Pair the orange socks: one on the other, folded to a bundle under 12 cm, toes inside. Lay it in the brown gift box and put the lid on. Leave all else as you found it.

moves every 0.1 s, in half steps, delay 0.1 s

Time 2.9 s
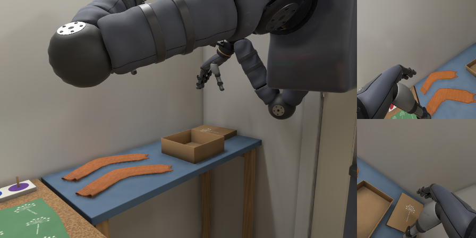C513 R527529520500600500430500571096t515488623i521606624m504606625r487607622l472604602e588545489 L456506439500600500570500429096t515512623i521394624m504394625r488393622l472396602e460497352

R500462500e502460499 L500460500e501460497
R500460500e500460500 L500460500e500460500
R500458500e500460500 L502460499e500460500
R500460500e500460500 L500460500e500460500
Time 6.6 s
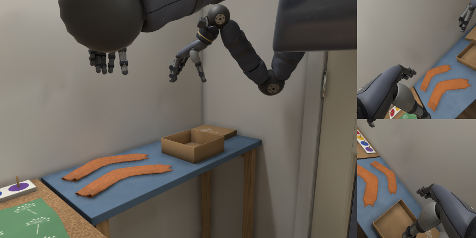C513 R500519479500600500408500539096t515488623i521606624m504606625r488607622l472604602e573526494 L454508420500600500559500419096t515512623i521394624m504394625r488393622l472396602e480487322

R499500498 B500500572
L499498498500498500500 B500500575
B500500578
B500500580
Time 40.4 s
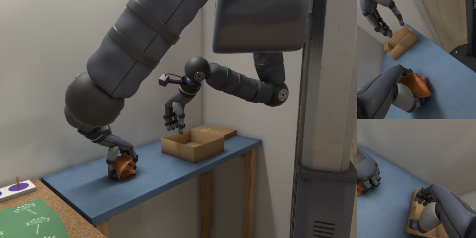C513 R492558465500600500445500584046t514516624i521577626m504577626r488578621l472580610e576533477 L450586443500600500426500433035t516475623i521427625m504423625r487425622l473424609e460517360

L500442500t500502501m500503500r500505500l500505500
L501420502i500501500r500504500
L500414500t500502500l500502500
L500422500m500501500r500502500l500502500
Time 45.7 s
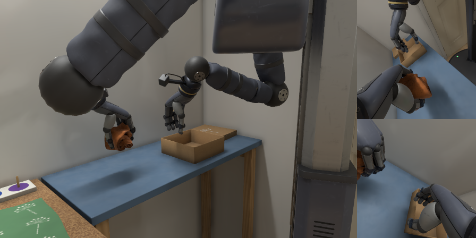C513 R492558465500600500446500584046t514516624i521577626m504577626r488578621l472580610e576533477 L450562443500600500426500433036t515479624i521429625m504427625r487433622l473431609e454511354

B500500492
B500500490
B500500489
B500500487
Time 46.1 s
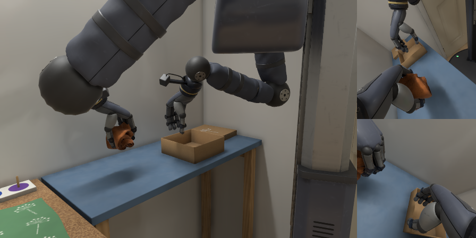C513 R493558466500600500448500585046t514516624i521577626m504577626r488578621l472580610e578533476 L451562445500600500424500435036t515479624i521429625m504427625r487433622l473431609e452511357

B500500485
B500500484
B500500484
B500500483
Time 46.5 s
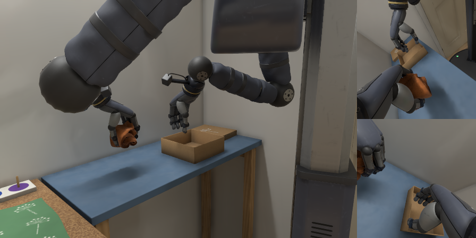C513 R496558469500600500451500587046t514516624i521577626m504577626r488578621l472580610e582533475 L453562449500600500421500438036t515479624i521429625m504427625r487433622l473431609e450511362

B500500483
B500500484
B500500486
B500500487
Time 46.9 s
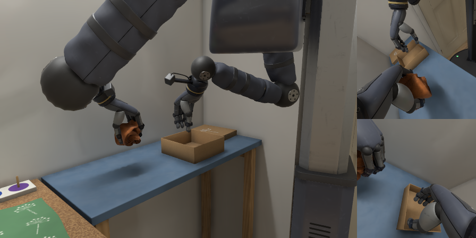C513 R500558471500600500456500590046t514516624i521577626m504577626r488578621l472580610e585533473 L456562454500600500418500442036t515479624i521429625m504427625r487433622l473431609e448511367

B500500488
B500500490
B500500493
B500500496
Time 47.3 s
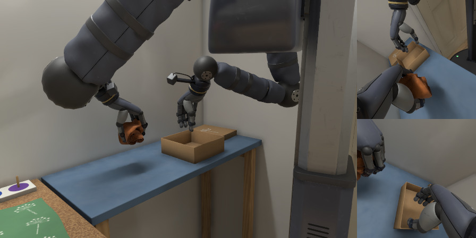C513 R502558473500600500459500591046t514516624i521577626m504577626r488578621l472580610e587533472 L458562457500600500416500445036t515479624i521429625m504427625r487433622l473431609e447511370

hold
B500500498
B500500497
B500500494
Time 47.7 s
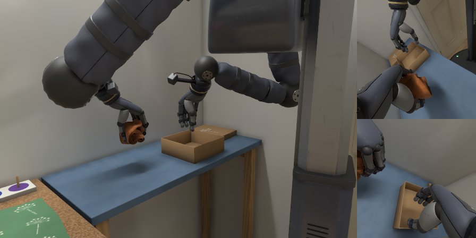C513 R503558473500600500460500592046t514516624i521577626m504577626r488578621l472580610e588533472 L458562458500600500416500446036t515479624i521429625m504427625r487433622l473431609e447511371

B500500492
B500500489
B500500487
B500500485
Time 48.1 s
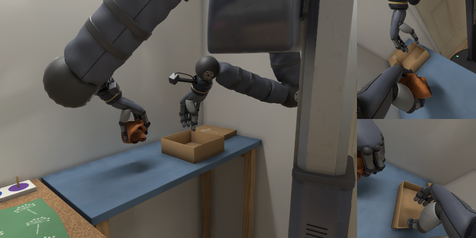C513 R504558475500600500462500593046t514516624i521577626m504577626r488578621l472580610e590533470 L460562461500600500415500448036t515479624i521429625m504427625r487433622l473431609e446511374

B500500485
B500500484
B500500483
B500500483
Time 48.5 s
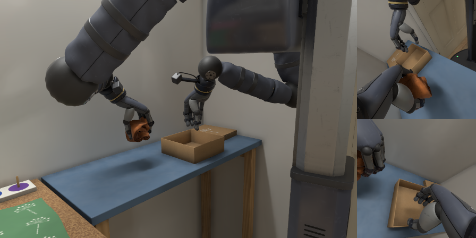C513 R508558477500600500467500594046t514516624i521577626m504577626r488578621l472580610e593533468 L462562465500600500412500452036t515479624i521429625m504427625r487433622l473431609e445511379

B500500485
B500500486
B500500487
B500500488
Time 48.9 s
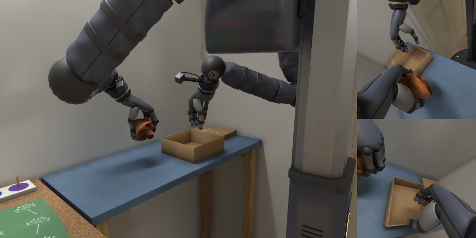C513 R511558479500600500471500596046t514516624i521577626m504577626r488578621l472580610e596533466 L465562469500600500410500456036t515479624i521429625m504427625r487433622l473431609e444511384

B500500490
B500500493
B500500496
B500500498
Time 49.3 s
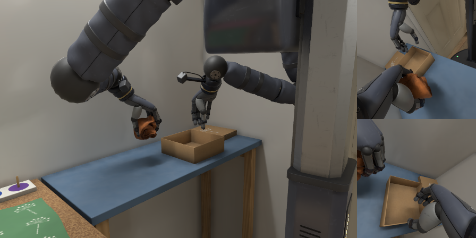C513 R514558480500600500474500596046t514516624i521577626m504577626r488578621l472580610e597533465 L467562471500600500409500459036t515479624i521429625m504427625r487433622l473431609e443511386

B500500498
B500500497
B500500494
B500500491
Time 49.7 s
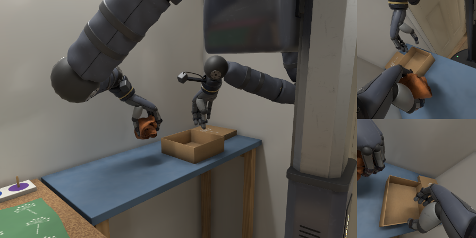C513 R514558480500600500474500597046t514516624i521577626m504577626r488578621l472580610e598533465 L468562472500600500409500459036t515479624i521429625m504427625r487433622l473431609e443511387

B500500489
B500500487
B500500485
B500500484
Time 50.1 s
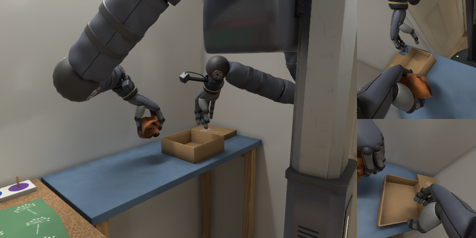C513 R517558481500600500478500598046t514516624i521577626m504577626r488578621l472580610e600533463 L470562475500600500407500463036t515479624i521429625m504427625r487433622l473431609e443511392

B500500484
B500500484
B500500484
B500500484
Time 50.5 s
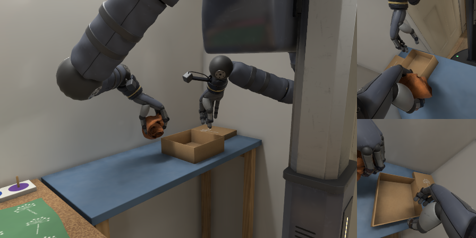C513 R521558483500600500483500599046t514516624i521577626m504577626r488578621l472580610e603533460 L474562479500600500405500467036t515479624i521429625m504427625r487433622l473431609e442511397

B500500485
B500500487
B500500489
B500500491
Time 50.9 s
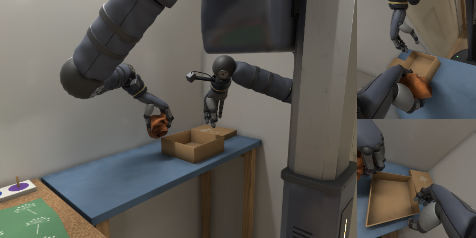C513 R524558484500600500487500599046t514516624i521577626m504577626r488578621l472580610e606533458 L477562482500600500404500472036t515479624i521429625m504427625r487433622l473431609e442511401

B500500493
B500500496
hold
B500500498
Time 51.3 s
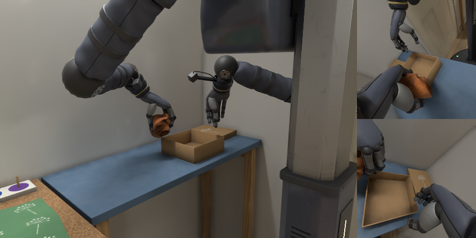C513 R526558485500600500489500599046t514516624i521577626m504577626r488578621l472580610e606533457 L479562483500600500404500473036t515479624i521429625m504427625r487433622l473431609e442511403

B500500496
B500500493
B500500491
B500500488
